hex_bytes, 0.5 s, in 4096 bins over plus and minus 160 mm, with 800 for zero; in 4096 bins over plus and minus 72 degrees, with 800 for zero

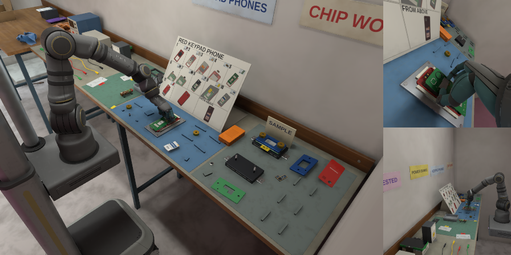R -98 676 888, 8 99 8, 70 0 -72, 15, tips 14 20 91, 14 57 92, 6 38 54. Base. Camera 704, 1 63 78, 100 -1 0

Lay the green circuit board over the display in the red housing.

87F7FC87C7E177D809FF6800800800800800800800800800800800800
